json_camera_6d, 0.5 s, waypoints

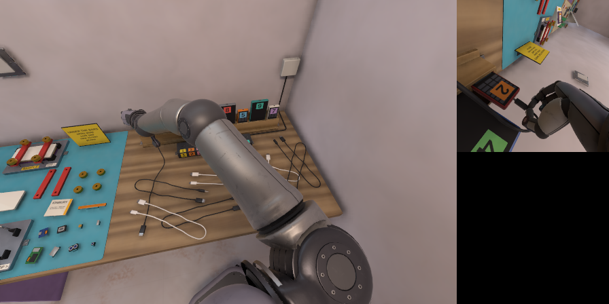R -349 -143 723, -3 -44 90, -100 2 -2, 0, tips 14 31 91, 16 43 91, 6 37 55, -9 35 49. Base. Head -35 52. Camera 1484, 0 -62 -79
{"arm": {"position": [-0.349, -0.143, 0.723], "rotation": [0.011, 0.900, 0.437, -0.999, 0.024, -0.023], "gripper": 0.000, "thumb": [0.014, 0.031, 0.091], "index": [0.016, 0.043, 0.091], "middle": [0.006, 0.037, 0.055], "ring": [-0.009, 0.035, 0.049]}, "base": [0.000, 0.000, 0.000], "head": [-0.619, 0.909]}

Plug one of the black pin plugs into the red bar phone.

{"arm": {"position": [-0.348, -0.132, 0.738], "rotation": [0.021, 0.907, 0.421, -0.999, 0.031, -0.017], "gripper": 0.000, "thumb": [0.017, 0.047, 0.081], "index": [0.019, 0.029, 0.082], "middle": [0.006, 0.038, 0.053], "ring": [-0.009, 0.036, 0.047]}, "base": [0.000, 0.000, 0.000], "head": [-0.618, 0.908]}
